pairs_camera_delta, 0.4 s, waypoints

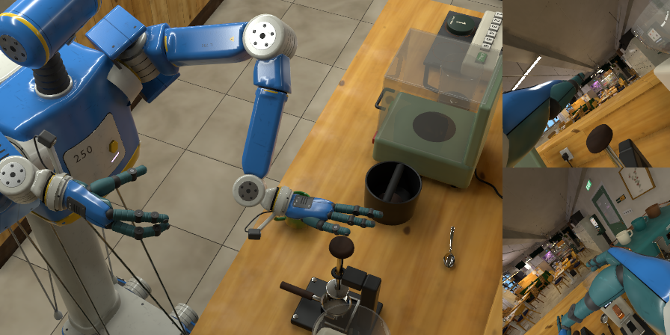R -168 47 1218, 91 -19 36, 38 70 -60, 96, tips 15 -12 123, 21 106 124, 4 106 125. L 194 151 1539, 67 66 35, -68 35 64, 28, tips 56 -104 74, 27 -140 101, 5 -154 102. Camera 2441, -4 -66 -75

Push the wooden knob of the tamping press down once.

R: position x=-1 y=+0 z=+0 rotation rx=-0.1 ry=+0.0 rz=-0.1 | L: position x=-3 y=+18 z=+6 rotation rx=+4.4 ry=+2.2 rz=-0.1 grip=+1 thumb thumb_x=+0 thumb_y=+0 thumb_z=+1 index index_x=+0 index_y=-3 index_z=-3
